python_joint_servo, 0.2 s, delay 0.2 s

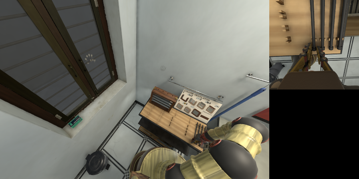R joints 48 44 46 77 -1 12 -26, 373 -381 43, -1 0 -100, -36 -93 0, 15. Torso joints 500. Base. Camera 53 202 1158, 62 15 -77, 22 -97 0
arm.servo_j([0.837, 0.776, 0.802, 1.347, -0.023, 0.216, -0.451])
arm.gripper.move(0.015)
torso.move(0.500)
base.move(0.000, 0.000, 0.000)

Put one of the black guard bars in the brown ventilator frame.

arm.servo_j([0.825, 0.636, 0.773, 1.430, -0.008, 0.299, -0.455])
arm.gripper.move(0.011)
